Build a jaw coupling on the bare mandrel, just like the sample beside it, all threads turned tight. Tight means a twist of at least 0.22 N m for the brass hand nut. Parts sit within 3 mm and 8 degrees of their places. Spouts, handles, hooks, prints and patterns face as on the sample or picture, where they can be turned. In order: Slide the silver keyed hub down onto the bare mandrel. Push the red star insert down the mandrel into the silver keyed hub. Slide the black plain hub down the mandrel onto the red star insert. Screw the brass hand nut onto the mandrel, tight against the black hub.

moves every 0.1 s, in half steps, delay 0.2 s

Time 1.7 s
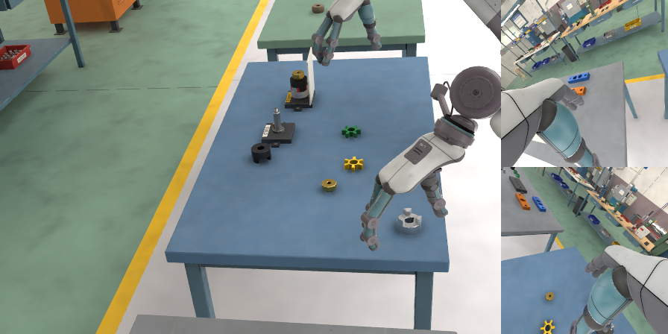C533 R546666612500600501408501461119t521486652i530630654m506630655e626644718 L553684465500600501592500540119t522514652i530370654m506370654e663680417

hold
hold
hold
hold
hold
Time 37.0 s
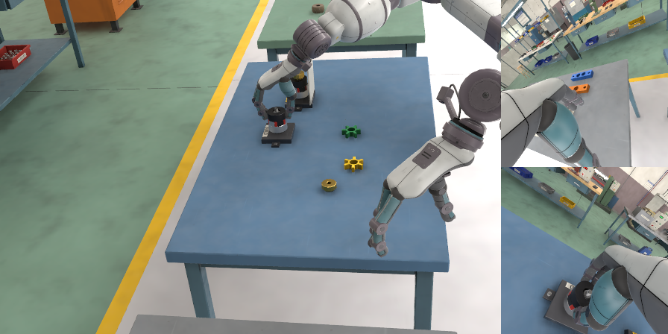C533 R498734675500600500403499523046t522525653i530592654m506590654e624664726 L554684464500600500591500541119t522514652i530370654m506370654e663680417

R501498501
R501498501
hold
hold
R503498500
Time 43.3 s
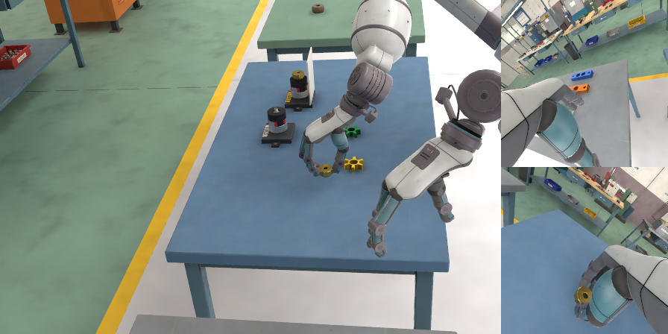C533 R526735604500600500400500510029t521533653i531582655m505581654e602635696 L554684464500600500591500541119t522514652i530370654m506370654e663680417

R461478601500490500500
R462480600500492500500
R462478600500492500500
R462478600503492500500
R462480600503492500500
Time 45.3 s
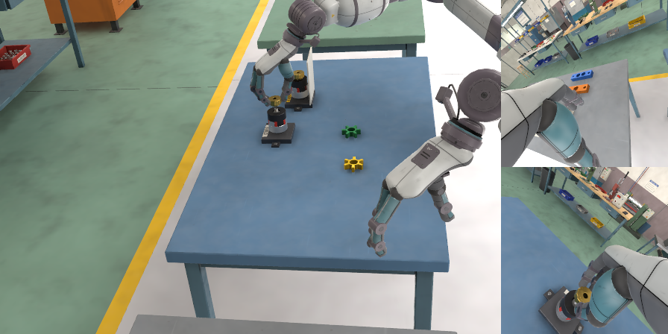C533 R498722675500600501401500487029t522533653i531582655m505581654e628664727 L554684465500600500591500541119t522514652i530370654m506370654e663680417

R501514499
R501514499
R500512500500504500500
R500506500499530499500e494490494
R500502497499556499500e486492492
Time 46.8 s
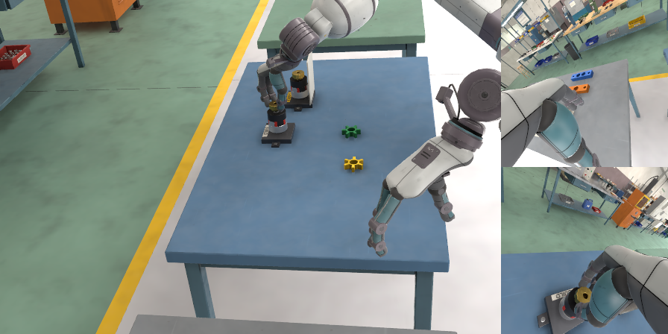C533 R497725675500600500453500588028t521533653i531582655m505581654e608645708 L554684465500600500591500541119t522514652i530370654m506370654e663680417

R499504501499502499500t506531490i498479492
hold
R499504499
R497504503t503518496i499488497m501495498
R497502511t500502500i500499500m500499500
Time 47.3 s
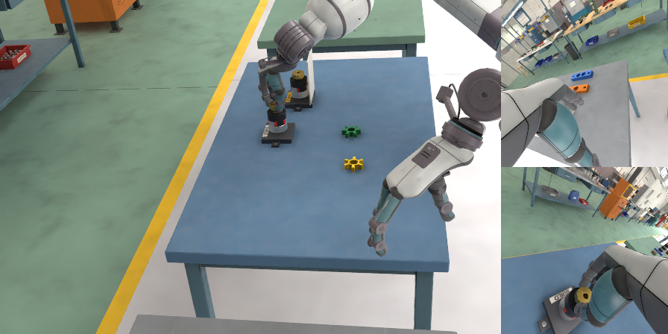C533 R497725675500600500457500590029t521533653i531582654m505581654e607644707 L554684465500600500591500541119t522514652i530370654m506370654e663680417

R493502516t499500500i501500500m500501500
R485502513t500501499i500501500
R479504510t500503499i500502500m500503500
R478504512t501505499i500503500
R479504513t501504499i500505500m500505500
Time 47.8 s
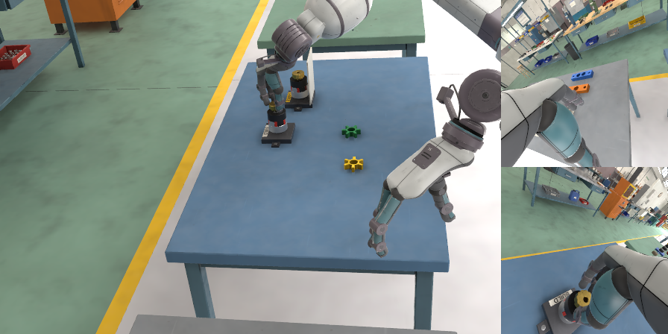C533 R495725676500600500457500590039t520523654i531582654m505582654e606644706 L554684464500600500591500541119t522514652i530370654m506370654e663680417

R482502516t501505499i500507500m500507500
R486504517t500507499
R488504519t499509499i499503501m500504501
R489502520t498511499
R492502523t496512498i499500500
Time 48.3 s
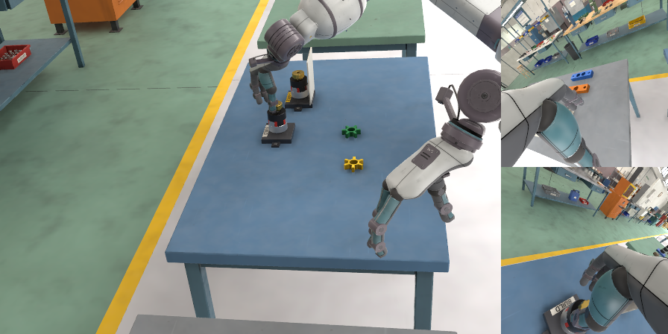C533 R491725678500600500457501590051t525519654i531590654m505590654e604644705 L554684464500600500591500541119t522514652i530370654m506370654e663680417

R496502524t495512499
R502502524t492511499
R505502521e510514515
R507502521t490503499
R512502520t490498500
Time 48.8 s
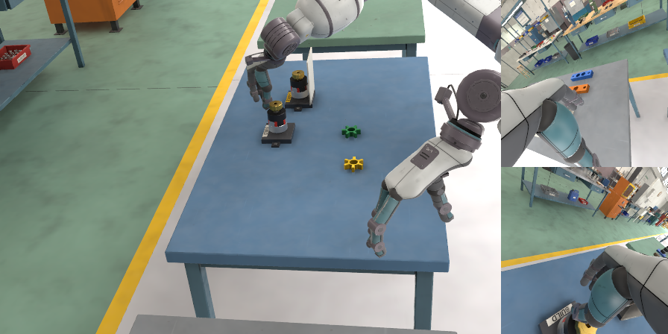C533 R489726683500600500458500591036t526534653i530590654m505590655e604646706 L554684465500600500591500541119t522514652i530370654m506370654e663680417

R514500517t491494500
R516502512t493491501
R517502508t495489501
R520504502t498488501
R521504498t500487501
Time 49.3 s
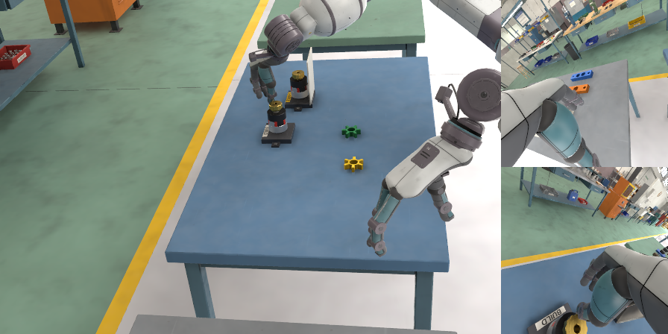C533 R492725688500600500457500590036t517534652i530590654m505590655e608648710 L554684465500600500591500540119t522514652i530370654m506370654e663680417

R523504494t501486502
R518502490t503485502
R517502486t504485502
R512502481t506486502
R510502481t508488501
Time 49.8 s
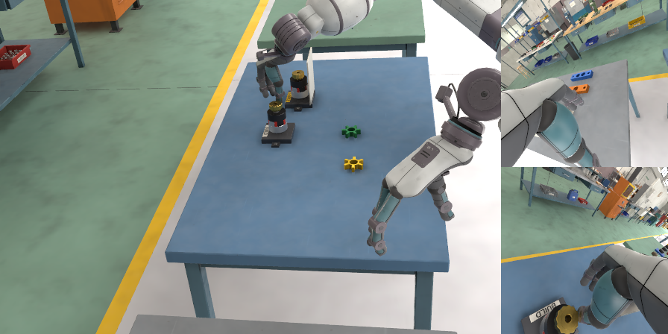C533 R497726687500600500457500590043t515527653i530590654m505590655e611649713 L554683465500600500591500540119t522514652i530370654m506370654e663680417

R505502480t510492501
R502500480t511496501
R500500480t511501501
R498500482t510504500
R494500483t508507500
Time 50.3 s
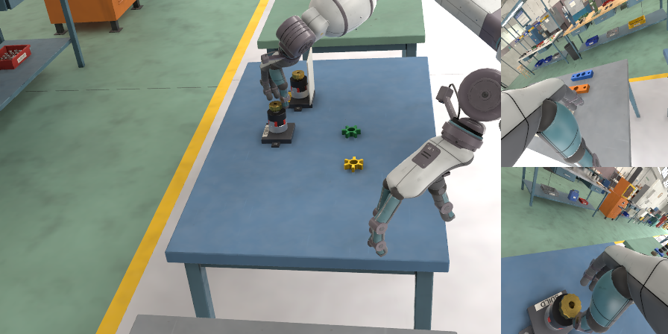C533 R499726682500600500456500590055t520515654i530590654m505590655e611648712 L554683465500600500591500541119t522514652i530370654m506370654e663680417

R491502486t506509500
R488502486t505510499
R486500489t504512499
R483500492t503512499
R482500496t502512499
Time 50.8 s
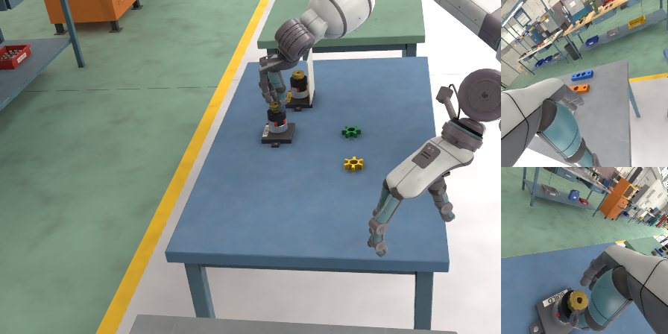C533 R498726678501600500456500590051t524519654i530590654m505590655e608646709 L554684465500600500591500541119t522514652i530370654m506370654e663680417

R482500499t501513499
R480500503t500513498
R482502507t499513498
R483500512t498513498
R486500514t496513498
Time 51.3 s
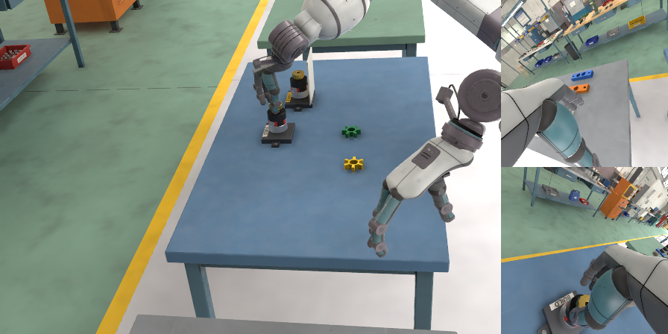C533 R493726677500600500457500590047t526523653i530590654m505590655e605645705 L554684464500600500591500541119t522514652i530370654m506370654e663680417

R488500519t495512498
R490500521t493510498e502510507
R496502521t492508499e502514510
R498502520t492503499
R502502521t490501500
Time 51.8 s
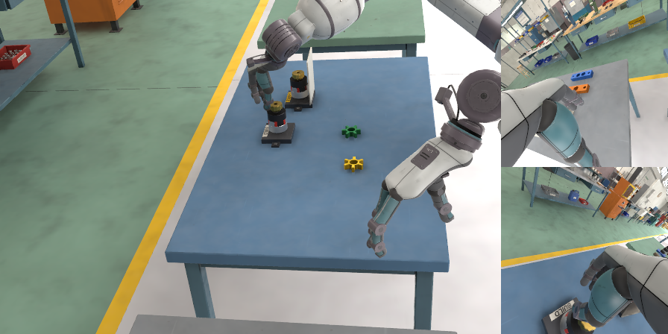C533 R490726680500600500457500590037t527533652i530590654m505590655e604646705 L554684465500600500591500541119t522514652i530370654m506370654e663680417

R505502521t489498500
R507502521t490495500
R510502518t491491501
R514502514t493489501
R517502511t495487501
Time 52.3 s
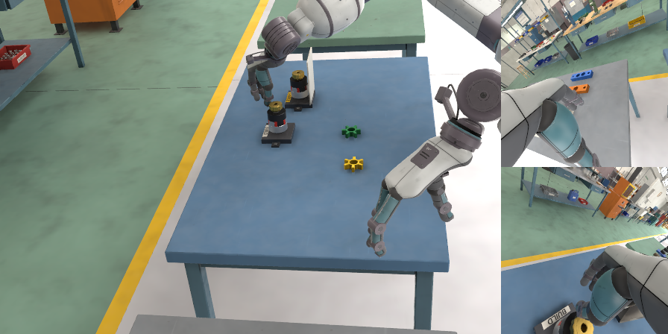C533 R490726686500600500457500590034t519536652i530590654m505590655e605648708 L554684465500600500591500540119t522514652i530370654m506370654e663680417

R520502508t497486501
R520504502t498485501
R520504497t500485502
R521504493t502484502
R520504488t504484502
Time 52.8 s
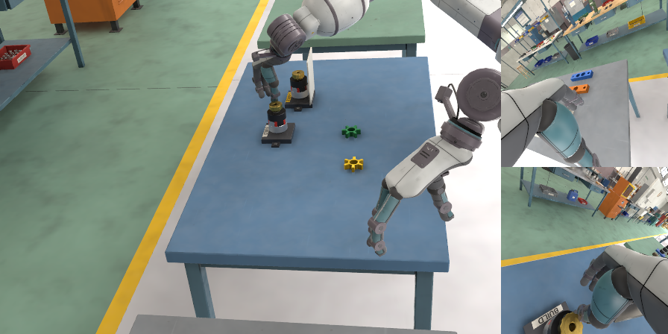C533 R494726688500600500457500590039t515531652i530590654m505590655e609649712 L554683465500600500591500540119t522514652i530370654m506370654e663680417

R517504483t506484502
R512502481t508486501
R510502481t509490501
R505502480t511495501
R502500480t511500501
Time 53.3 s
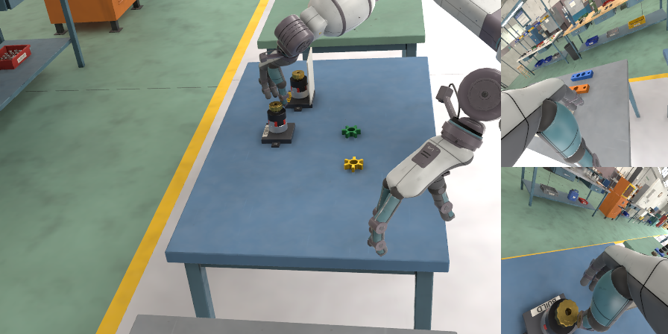C533 R499726685500600500456500590054t515516653i530590654m505590655e612650713 L554683465500600500591500541119t522514652i530370654m506370654e663680417

R500500480t510503501
R497500483t509507500
R494500483t507509500
R491500486t506510500
R487500487t505511499
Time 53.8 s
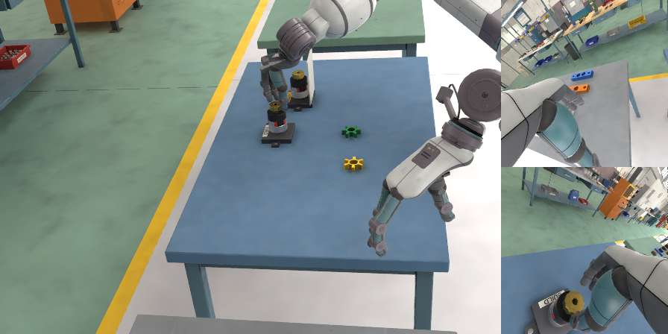C533 R499726680500600500456500590054t523516654i530590654m505590655e610648711 L554684465500600500591500541119t522514652i530370654m506370654e663680417

R486500489t504512499
R487500493t503513499
R491500497t502513499
Rt501513498
Rt500513498
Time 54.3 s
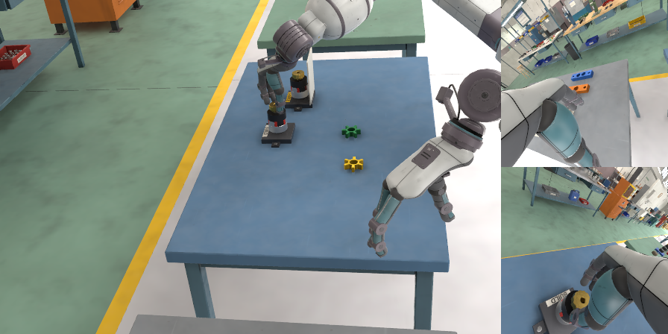C533 R497726677501600500456500590049t525521654i530590654m505590655e607646708 L554684464500600500591500541119t522514652i530370654m506370654e663680417

Rt500514498
R493500504t499514498
R487500504t499515498
R482502505t499515498
R480502506t500516497
R482502510t500517497
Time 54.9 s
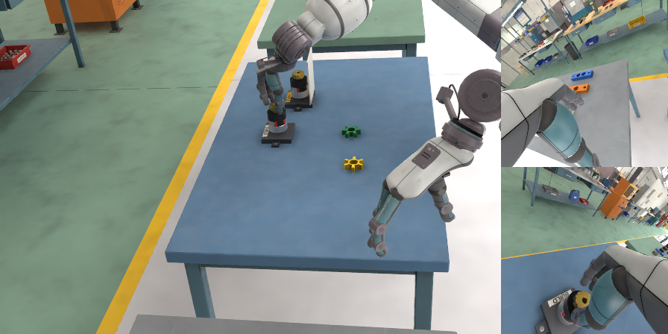C533 R496726677500600500456500590048t523522654i530590654m505590655e606646707 L554684464500600500591500541119t522514652i530370654m506370654e663680417

R482500516
R485500519t497517497
R489500520
R492500520t492510498
R496500521t491505499
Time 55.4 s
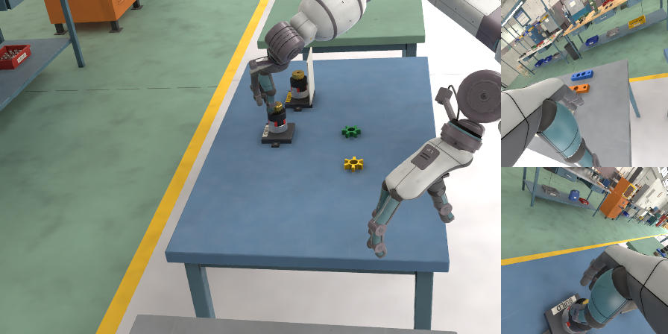C533 R491727678500600500457500590039t528531653i530590654m505590655e603645705 L554684464500600500591500541119t522514652i530370654m506370654e663680417

R500502520t491500500
R500502520t490496500e507512513
R503500520t490493501e509514514
R506500520t492490501
R510502518t493488501
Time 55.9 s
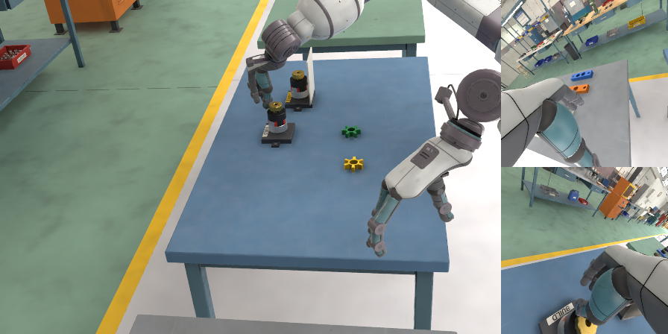C533 R489727683500600500457500590031t522539651i530590654m505590655e604647706 L554684465500600500591500540119t522514652i530370654m506370654e663680417

R514502514t494487501
R517504511t495486501
R521504507t496485502
R523504502t498484502
R523504497t500483502
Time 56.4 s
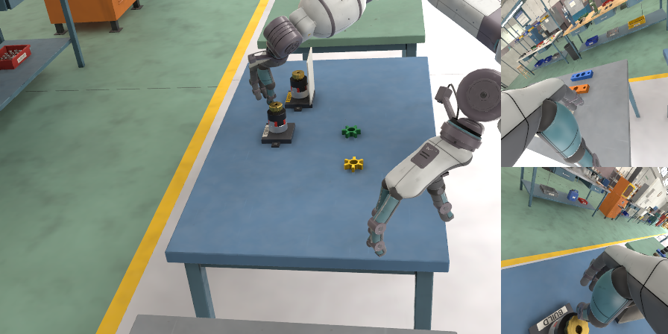C533 R491726688500600500457500590036t518534651i530590654m505590655e608649710 L554684465500600500591500540119t522514652i530370654m506370654e663680417

R521504493t502482502
R518504487t503482502
R515504481t506483501
R512502481t508486501
R508502480t510491501
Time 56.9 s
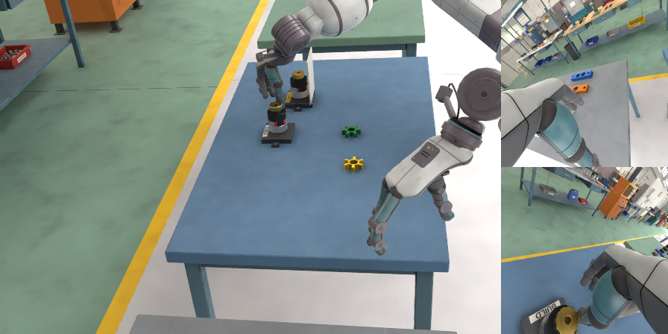C533 R497727687500600500457500590047t513523653i530590654m505590655e611650713 L554683465500600500591500540119t522514652i530370654m506370654e663680417

R505500480t511497501
R504500482t511502501
R500500483t510506500
R497500483t508508500
R494500483t507510500
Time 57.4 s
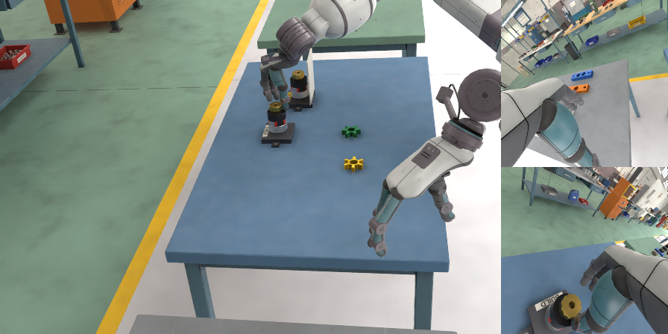C533 R499727683500600500456500590057t521513654i530590654m505590655e611649712 L554684465500600500591500541119t522514652i530370654m506370654e663680417

R493500485t506511499
R488500486t505512499
R486500489t504513499
R481500493t503513499
R482500496t502513499
